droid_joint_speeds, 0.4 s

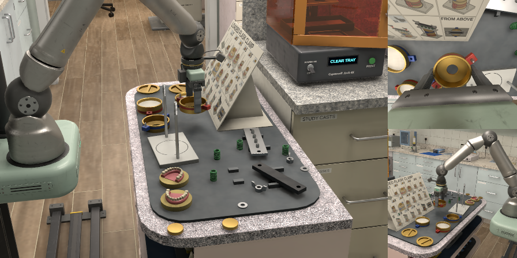R joints -6 31 22 106 -16 46 30, 497 199 92, 0 0 -100, 11 -99 0, 87. Torso joints 481. Base. Camera 283 -1300 741, 13 89 -44, 99 -15 -3

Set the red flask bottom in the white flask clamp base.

[0.48, -0.10, 0.13, 0.18, -0.05, -0.05, -0.96, 0.28, 0.000, 0.000, 0.000, 0.000]
